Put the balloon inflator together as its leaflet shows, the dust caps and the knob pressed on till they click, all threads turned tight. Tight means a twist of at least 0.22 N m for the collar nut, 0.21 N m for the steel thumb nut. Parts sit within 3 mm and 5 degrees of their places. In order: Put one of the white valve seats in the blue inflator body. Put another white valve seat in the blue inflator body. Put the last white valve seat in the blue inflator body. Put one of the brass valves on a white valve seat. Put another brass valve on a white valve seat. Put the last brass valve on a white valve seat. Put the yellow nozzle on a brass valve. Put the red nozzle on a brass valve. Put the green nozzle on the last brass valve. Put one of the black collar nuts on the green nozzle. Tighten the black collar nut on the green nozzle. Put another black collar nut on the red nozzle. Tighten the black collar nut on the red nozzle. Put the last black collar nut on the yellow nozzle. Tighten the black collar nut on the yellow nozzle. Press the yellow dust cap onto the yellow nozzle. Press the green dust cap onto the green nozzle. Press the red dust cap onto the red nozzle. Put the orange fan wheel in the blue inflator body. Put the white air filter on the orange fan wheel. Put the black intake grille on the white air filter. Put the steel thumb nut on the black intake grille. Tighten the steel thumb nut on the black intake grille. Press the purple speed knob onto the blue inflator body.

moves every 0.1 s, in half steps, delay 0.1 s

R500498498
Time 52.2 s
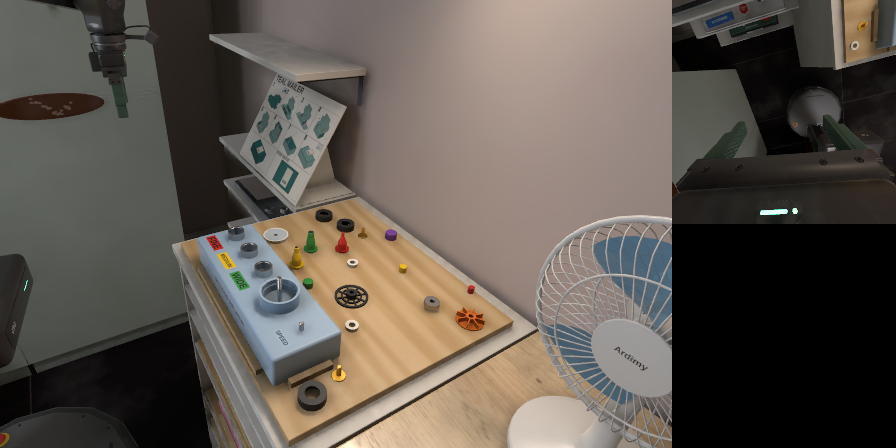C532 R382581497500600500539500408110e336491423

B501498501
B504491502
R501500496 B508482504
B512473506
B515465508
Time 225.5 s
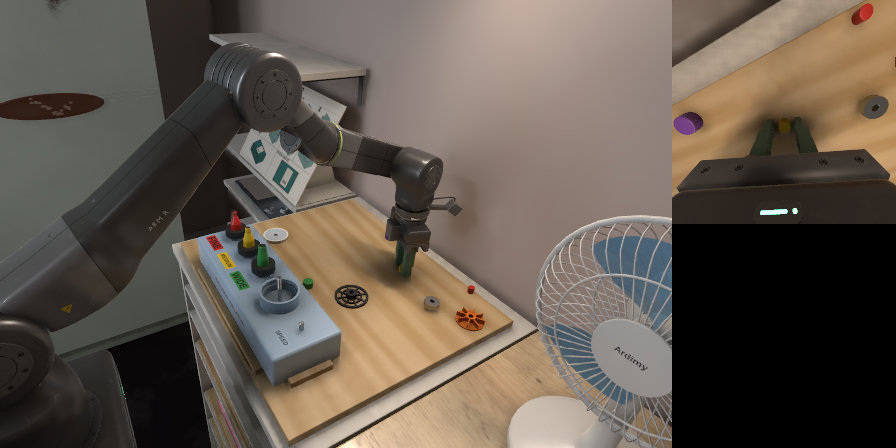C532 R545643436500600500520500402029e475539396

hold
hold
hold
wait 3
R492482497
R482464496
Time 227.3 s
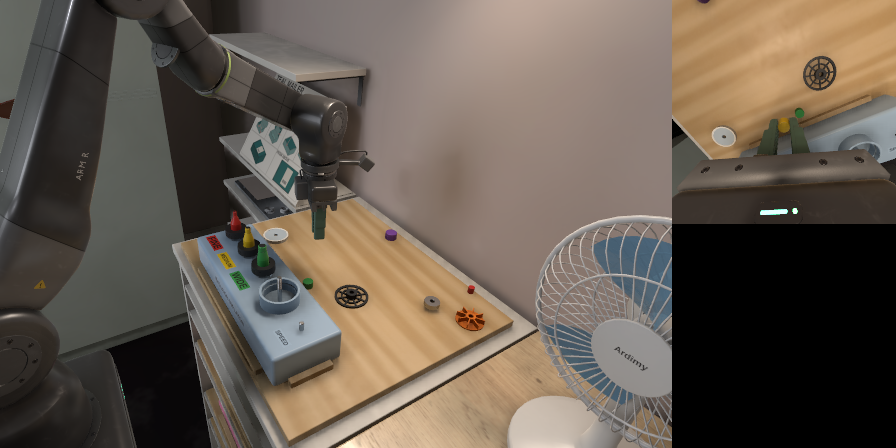C532 R495617430500600500520500402016e441505381

R387450484
R391454485
R407468487
R432484489
R461506495
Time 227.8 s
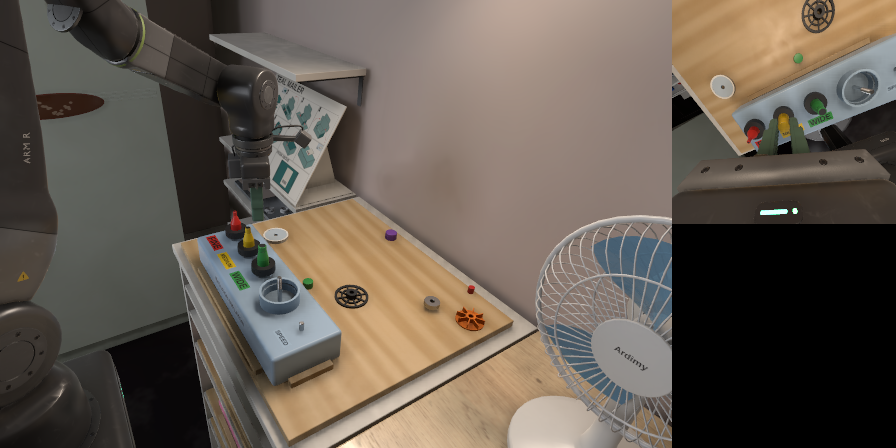C532 R467607426500600500520500402016e423494367

R484520499
R494518498
hold
hold
hold
hold
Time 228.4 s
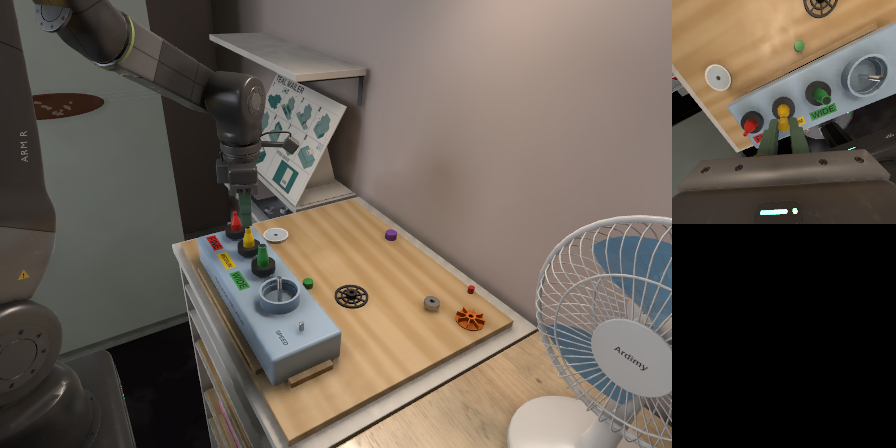C532 R464610425500600500520500402016e421494367

hold
hold
R503500499
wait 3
R499506497
R498514499
R498518499
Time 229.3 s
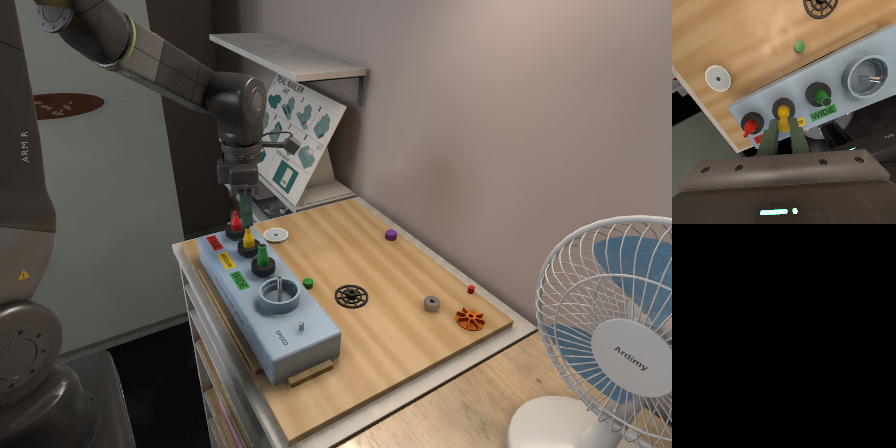C532 R464610425500600500520500402016e421494367

R499518497
R499518497
R499518497
R499516497
R499520497
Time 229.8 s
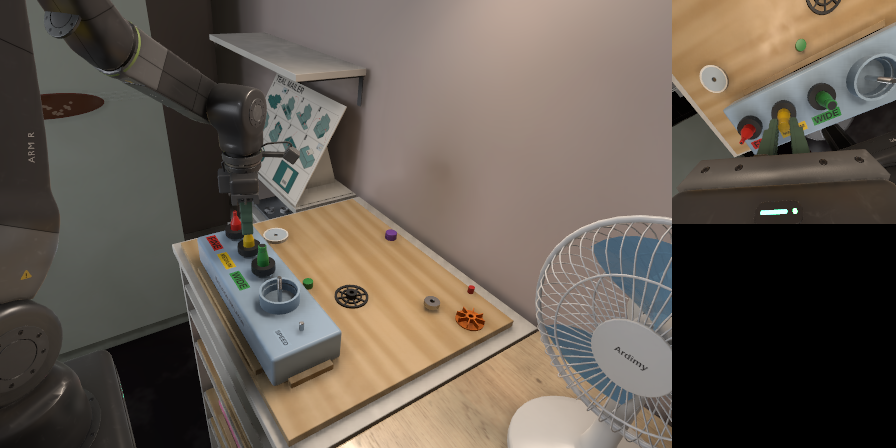C532 R464614426500600500520500402016e422495370

R499522497
hold
hold
R499514497
R499508497
R499502497
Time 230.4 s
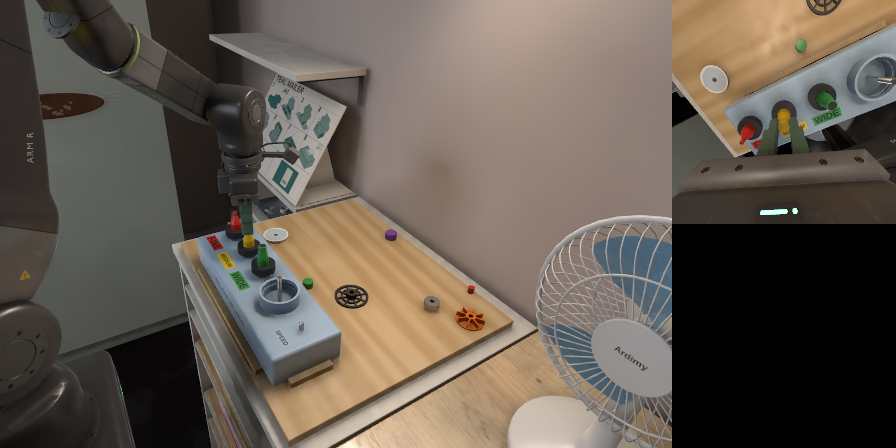C532 R464615426500600500520500402016e422495370

R499496497
hold
hold
hold
R499496497500500500512
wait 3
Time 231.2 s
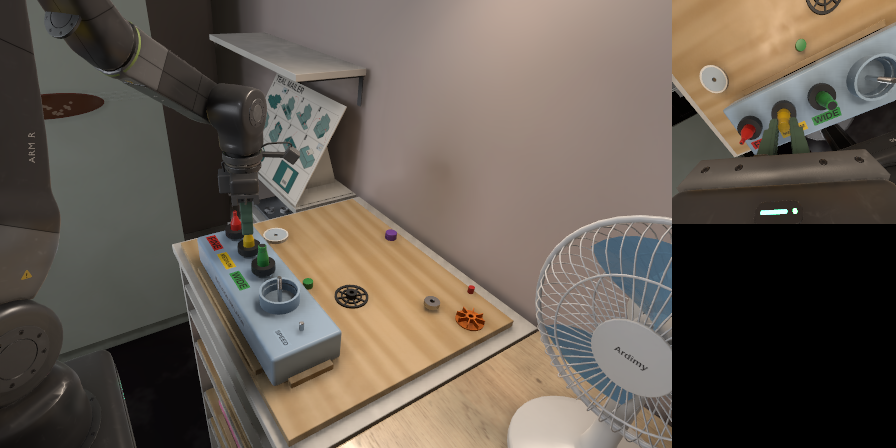C532 R464614426500600500520500402016e422495370

hold
hold
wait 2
R503484497500498500500
R510470497500492500506
R532470492502476501500
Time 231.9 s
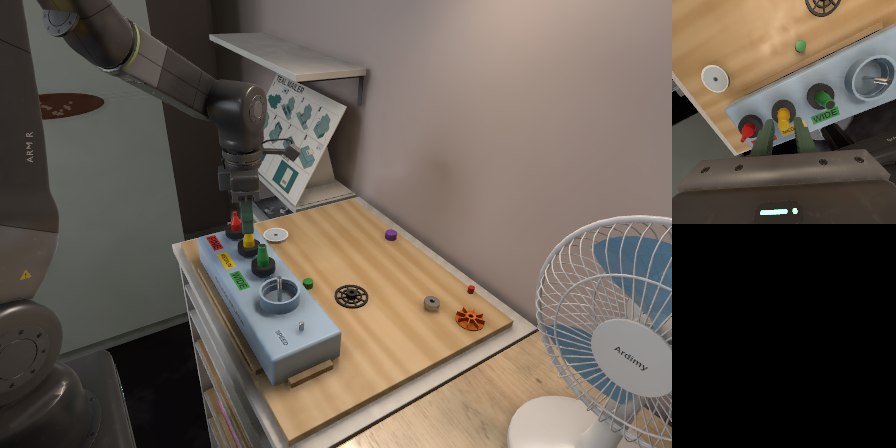C532 R465612426500600500521500402028e422495369

R557486488500460500500
R573518485500448500500
R579550485500442500500
R582572484500440500500
R580580483501442498500
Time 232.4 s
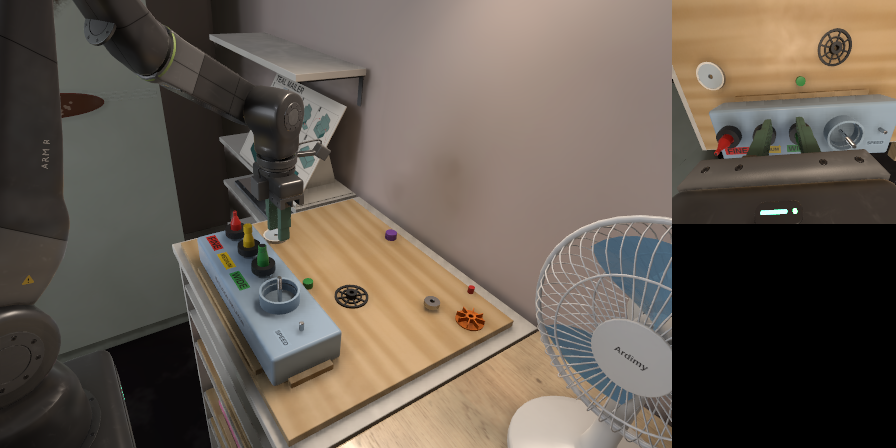C532 R482616423499600500560500420034e429497372

R564582486501454498500
R541578491501468498500
R518560496501484498500
R505538498501494498500
R499518497
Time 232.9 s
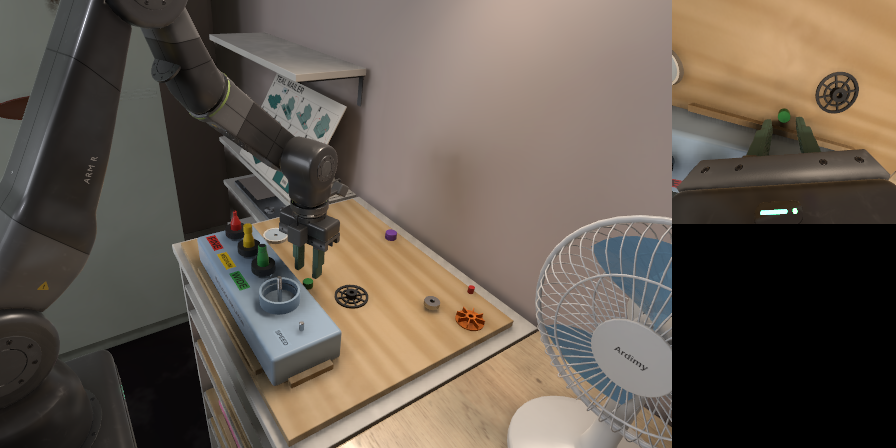C532 R494636421500600500581500442034e444507383

hold
hold
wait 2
R499510497
R499524497
R499530497
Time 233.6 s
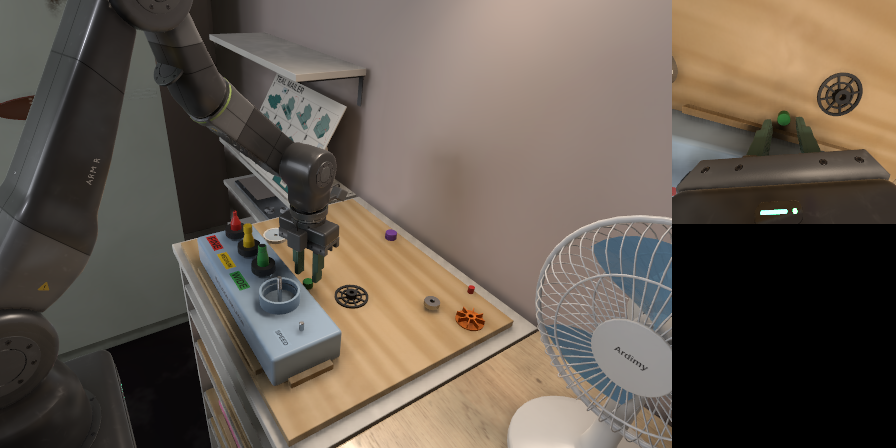C532 R494638420500600500582500442034e446509385

R498524499
R498512499
hold
hold
R501498498500500500466
hold
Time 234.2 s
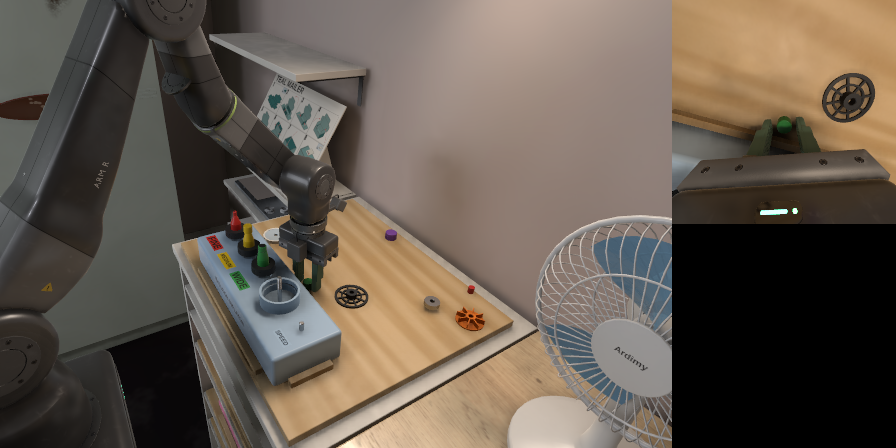C532 R494643420500600500581500442034e448511387

hold
hold
hold
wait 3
R499480497
R497458497
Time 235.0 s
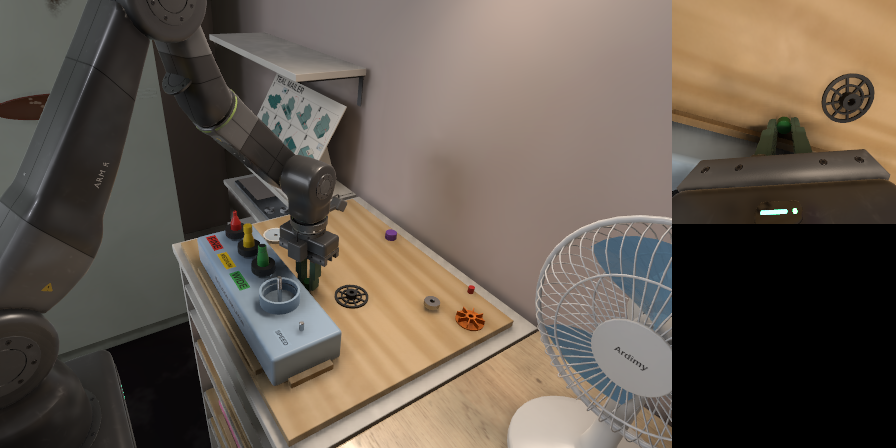C532 R494643420500600500581500442020e448511387

R493430495
R486408493
R464398483
R444400472
R433406468
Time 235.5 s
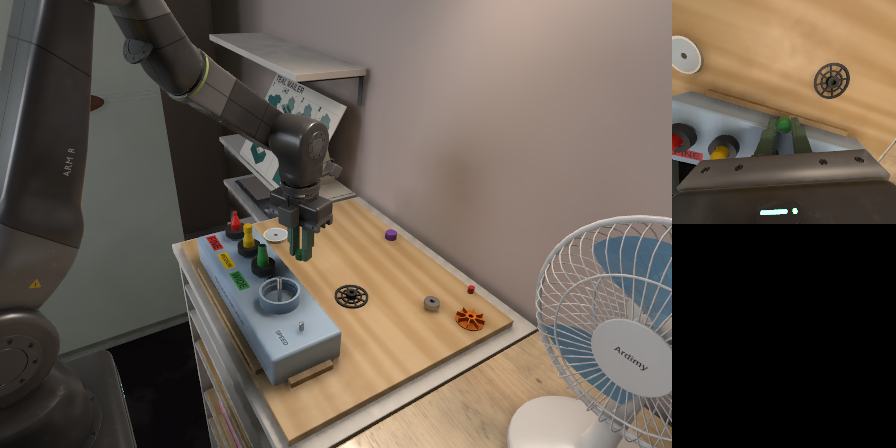C532 R489621418500600500581500442020e438501376

R433416466
R442446471
R455476478
R472506488
R489522494
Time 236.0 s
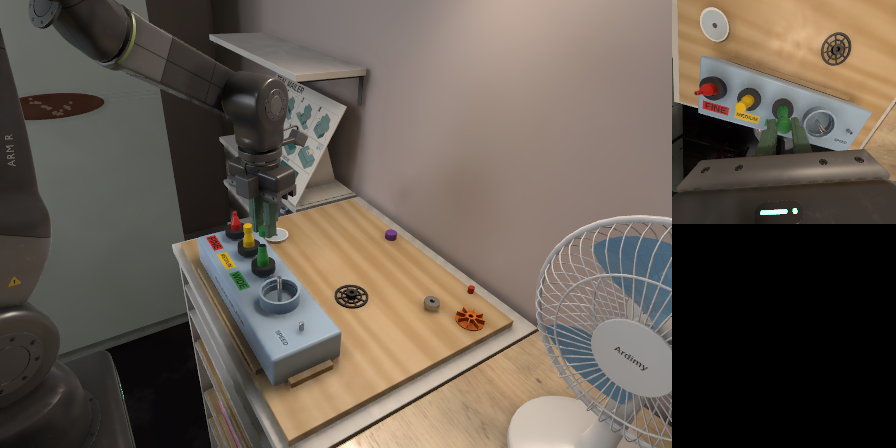C532 R474606411500600500582500442020e422492359

R499518497
hold
R498500499
hold
hold
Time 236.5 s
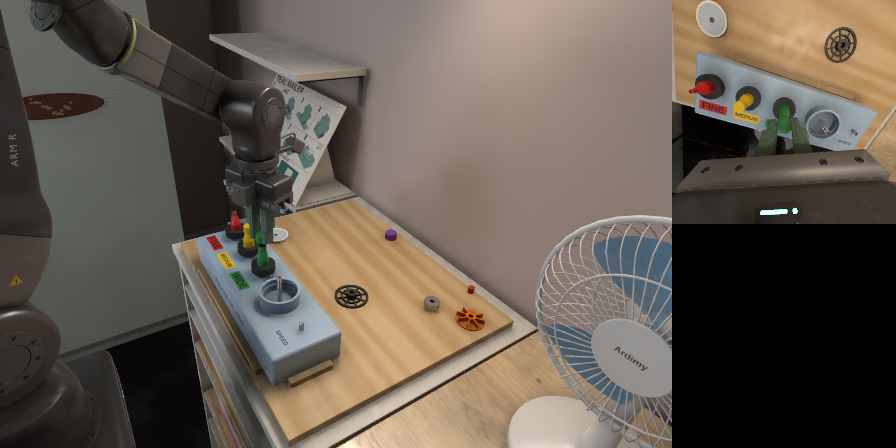C532 R473610411500600500581500442020e422492360

hold
R501506498
R501514498
R499518497
R499518497
R500518500
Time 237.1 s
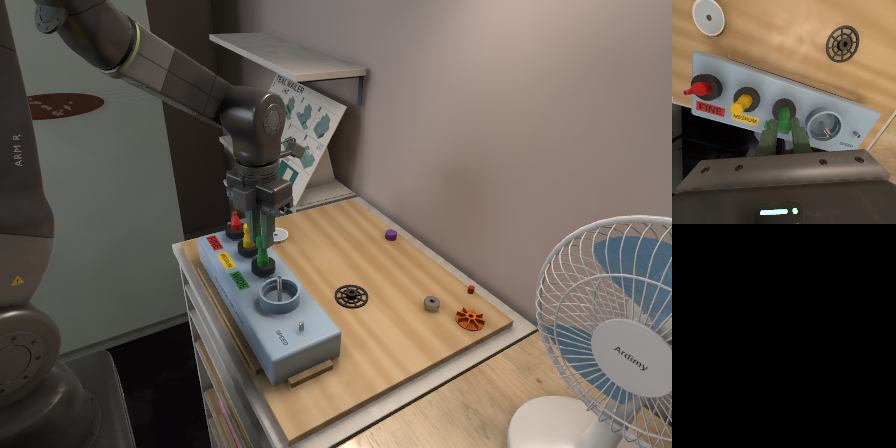C532 R473612411500600500581500442020e423493362

R499520497
R499518497
R499520497
R499522497
hold
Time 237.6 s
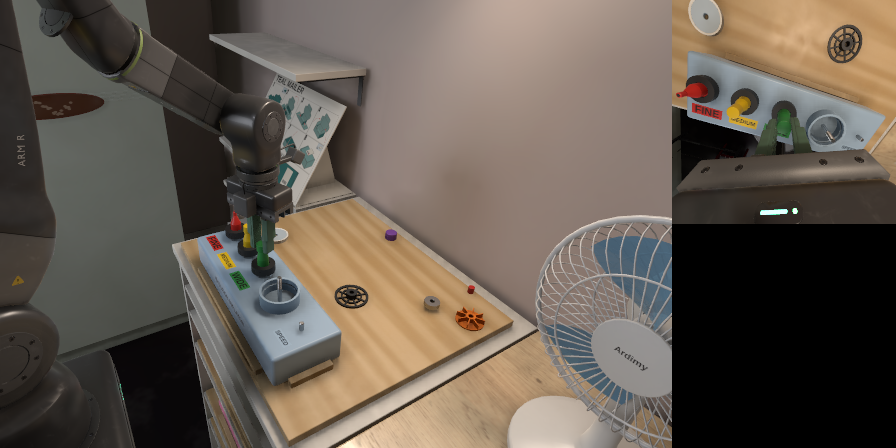C532 R473615411501600501582500442020e425493363

hold
R499514497
R499508497
R499502497
R499496497
hold
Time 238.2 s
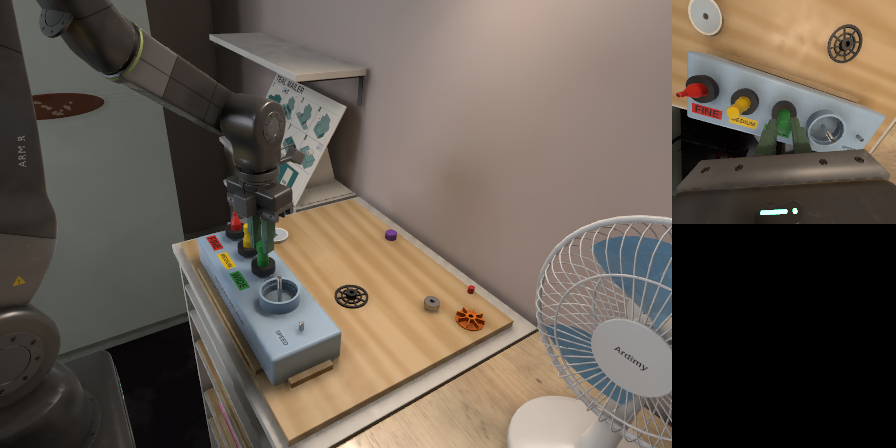C532 R473614411500600500582500442020e424493363

hold
hold
R499496497500500500512
hold
hold
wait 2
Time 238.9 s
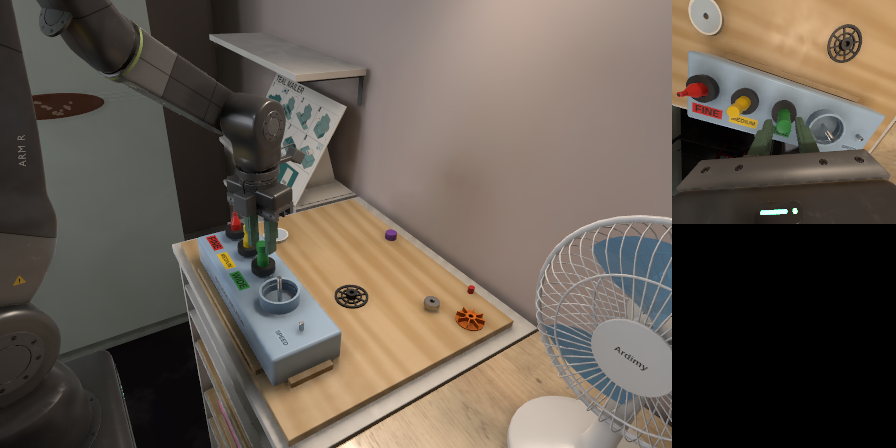C532 R473614411500600500582500442032e424493363

hold
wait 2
R503484499
R511470500500502500493
R538468500500506500500
R568480505500508500500
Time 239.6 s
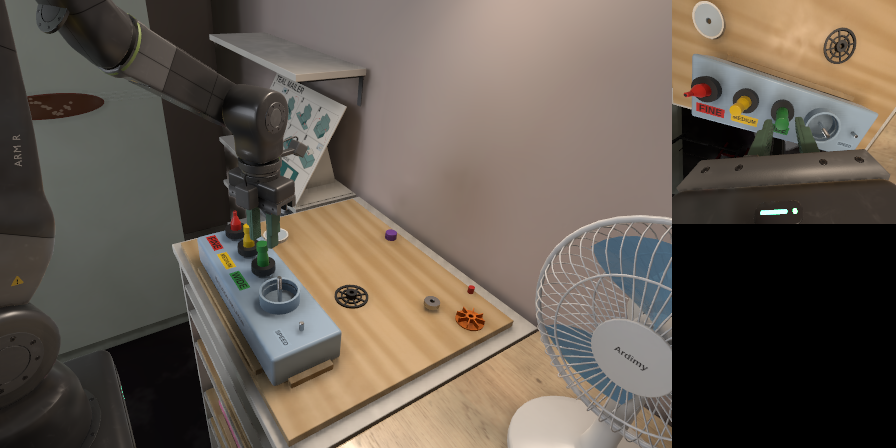C532 R475610411500600500581500441032e424493361

R595500507500510500500
R607516508500512500500
R614526508500512500500
R612528507500512500500
R612530507501512498500
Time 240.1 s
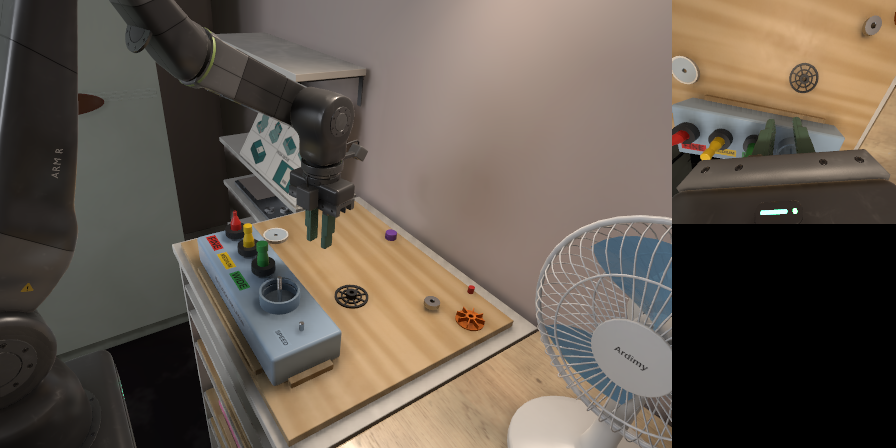C532 R502613413499600500575501433025e438499369

R612528507501512498500
R612528507501514498500
R611528509501514498500
R611530509501512498500
R612530507501512498500
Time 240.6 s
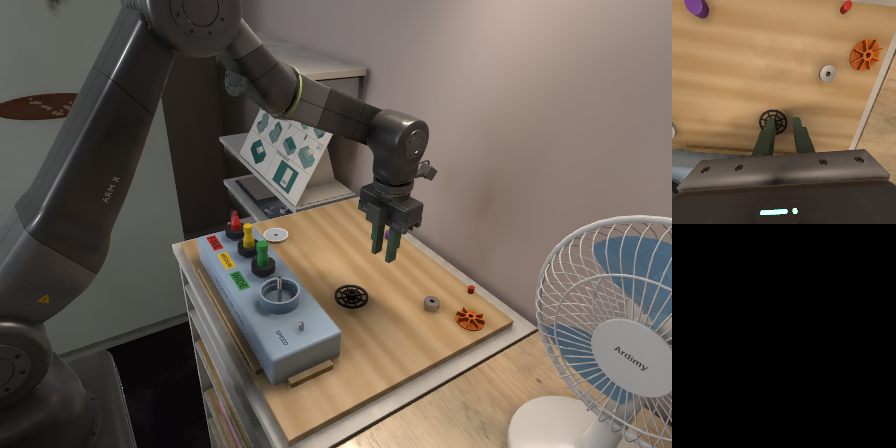C532 R533621416499600500566501425025e460513378

R612528507501512498500
R612528507501514498500
R611528509500514500500
R607530508500512500500
R595530507501510498500
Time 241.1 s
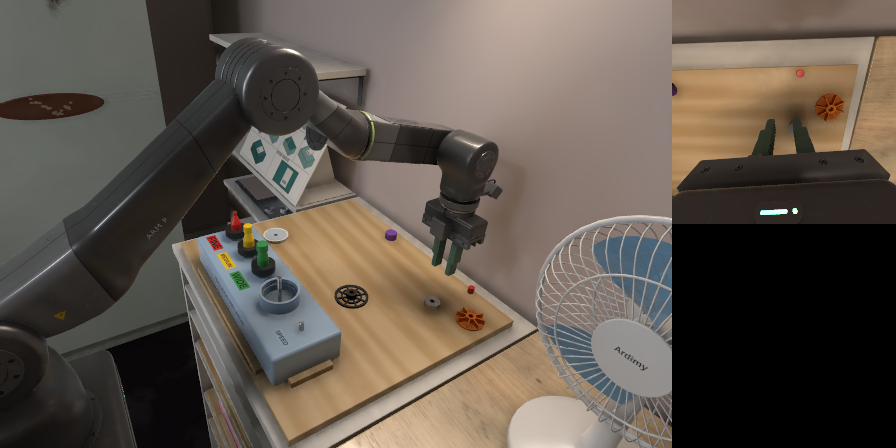C532 R563629418499600500556501417025e481535384

R576530507501508498500
R546528503
R517526500501502498500
R502514501
hold
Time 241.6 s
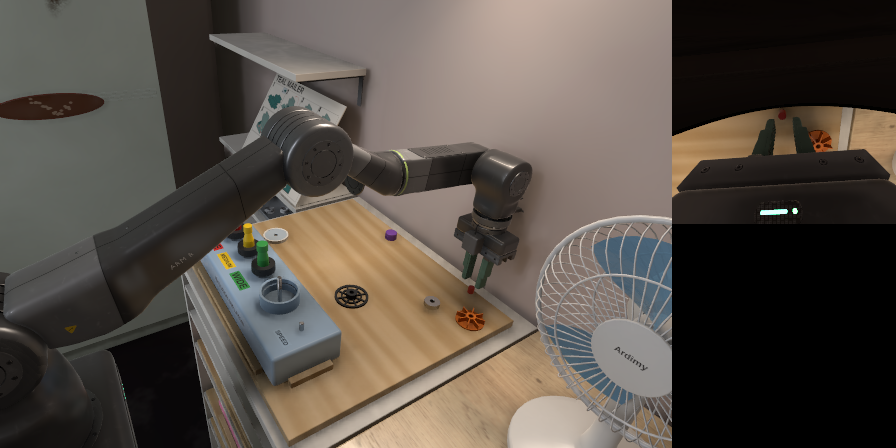C532 R577637419499600500552501415025e493557387

hold
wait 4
R496498499
R496496501
hold
hold
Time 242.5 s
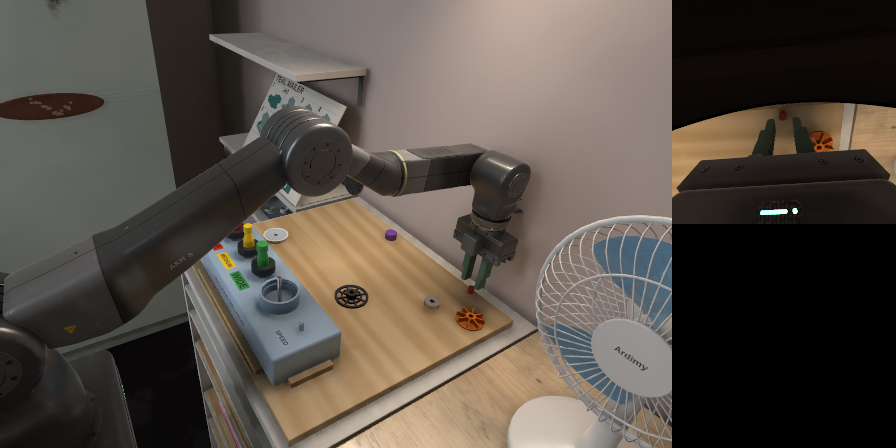C532 R577637419500600500552500415025e493557387

hold
R499512502
R502526505
R502530505
R499526502
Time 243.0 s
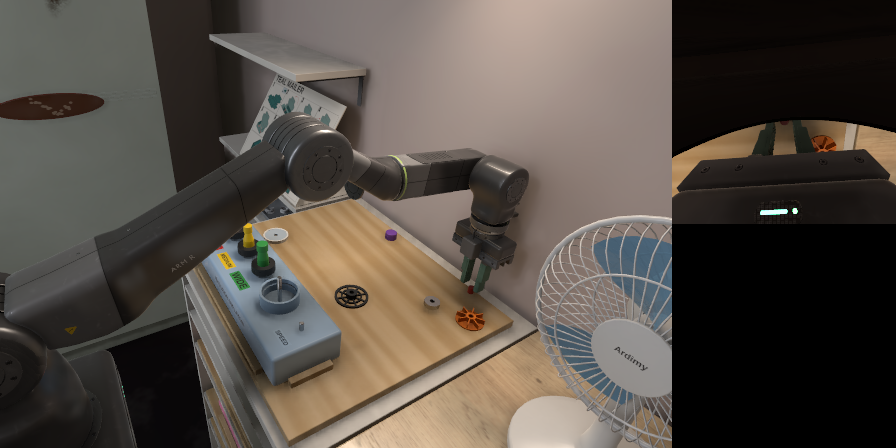C532 R578641420500600500552500415025e493559388

R498514499
hold
hold
R498498499500500500475
hold
hold
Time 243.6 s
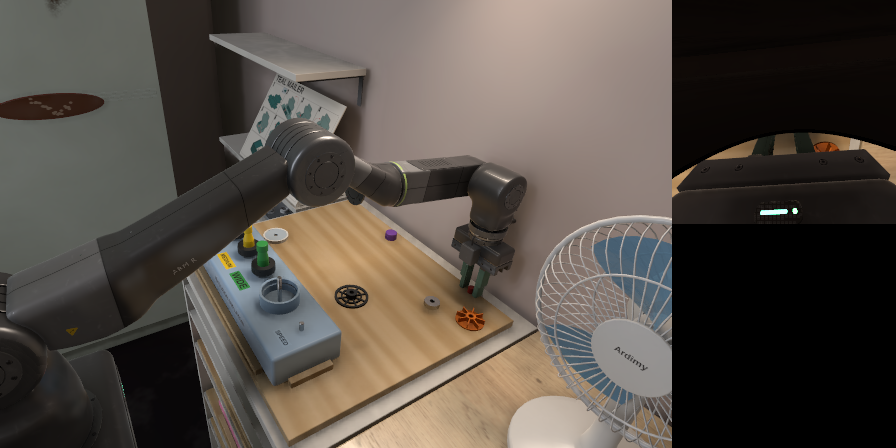C532 R578643420500600500552500415025e494561388

hold
hold
hold
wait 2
R492480499
R480464502
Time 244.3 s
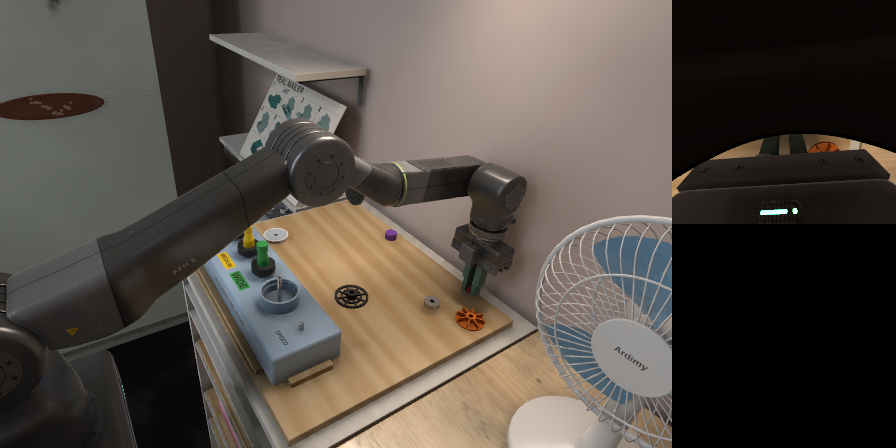C532 R578643420500600500552500415012e494561388

R449456508
R417462514
R393462516
R381464518
R379464519
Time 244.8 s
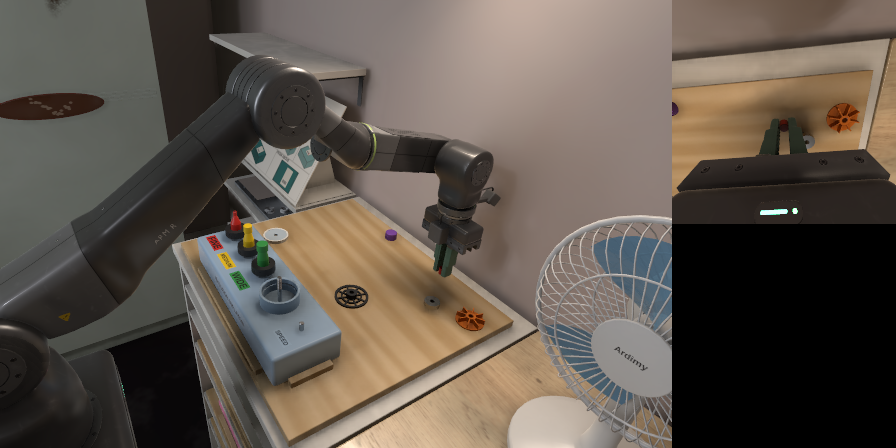C532 R559633424500600500552500415012e483541388

R379464519
R380466517
R380466517
R379466519
R379464519
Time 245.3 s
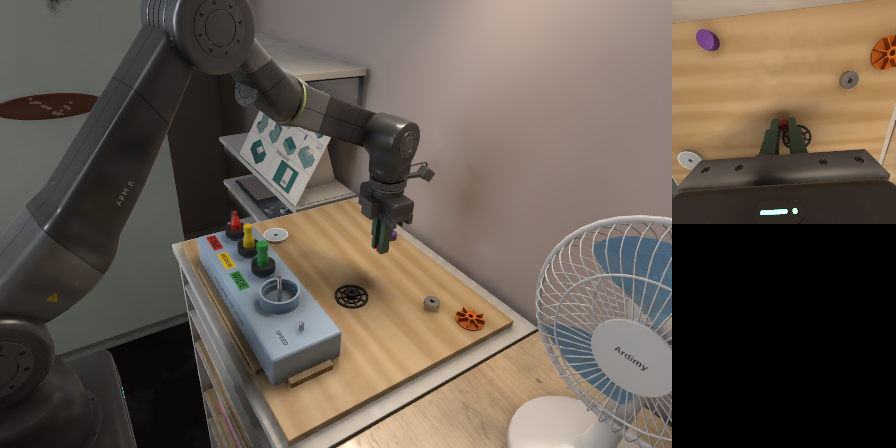C532 R526624429500600500552500415012e462519386

R380464517
R380466517
R380466517
R379466519
R380464517
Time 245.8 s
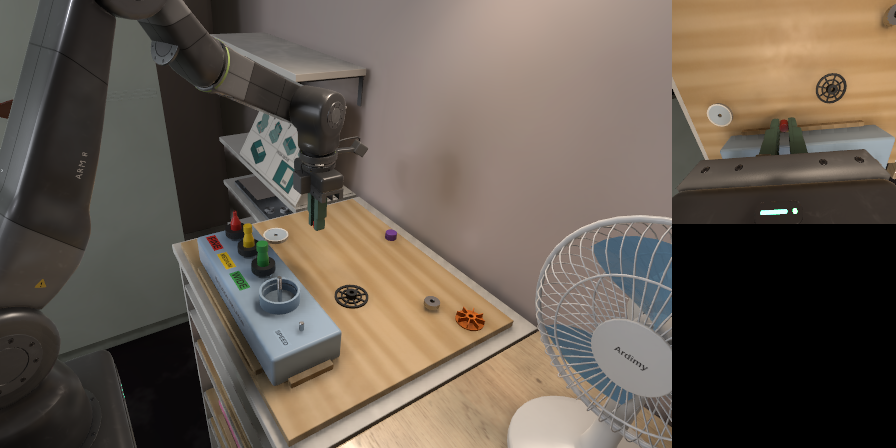C532 R494615434500600500552500415012e440505382

R380466517
R381466518
R386468518
R404478513
R427492510
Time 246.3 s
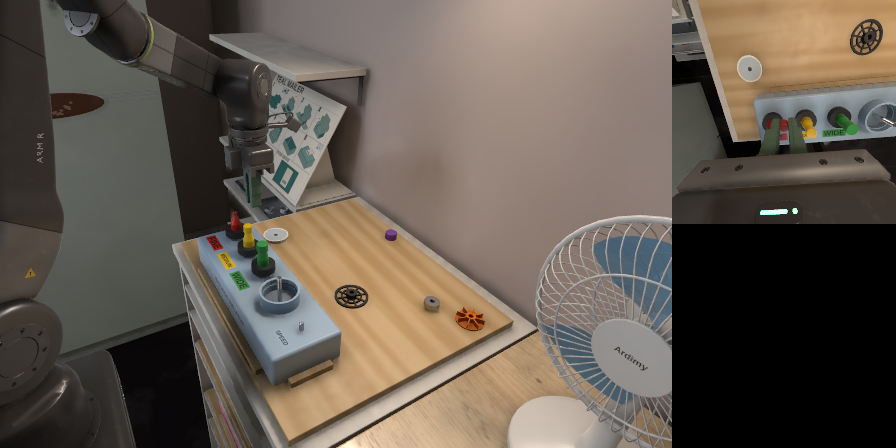C532 R463607440500600500552500415012e423497375

R458512505
R484522503
R496518499500500500500
hold
hold
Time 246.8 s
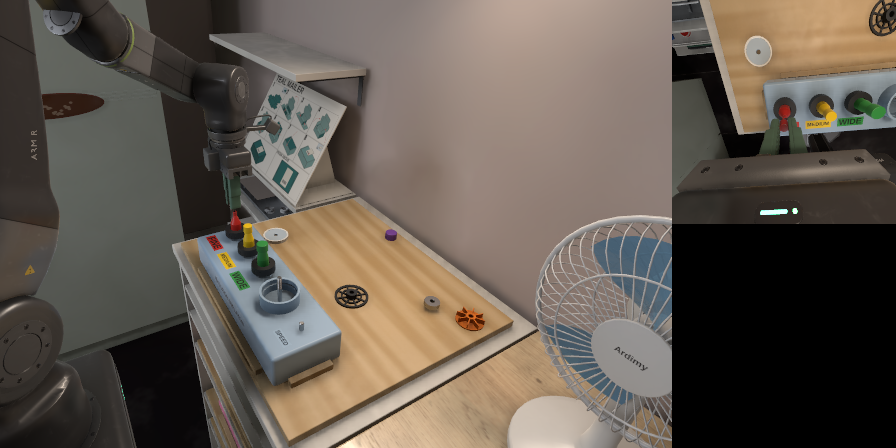C532 R455610441500600500552500415012e419496375

hold
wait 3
R503500497
hold
hold
hold
